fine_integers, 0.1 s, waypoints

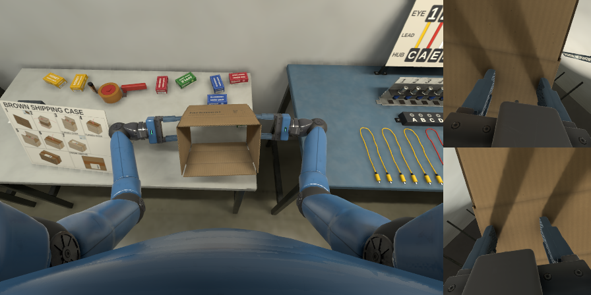R 552 -136 978, 11 99 -10, -60 -1 -80, 67. L 543 159 979, 16 -98 -10, 60 2 80, 65. Base. Head 0 61. Camera 95 0 1639, 48 0 -88, 0 -100 0
55181,-13606,97812,-15701,6160,3961,6706,54287,15871,97907,15524,6611,-3576,6549,0,0,0,1,10708

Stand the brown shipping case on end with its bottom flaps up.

55425,-12804,98005,-15583,7327,5140,6704,54732,15072,98100,15360,7762,-4763,6549,28,-10,4,25,10702
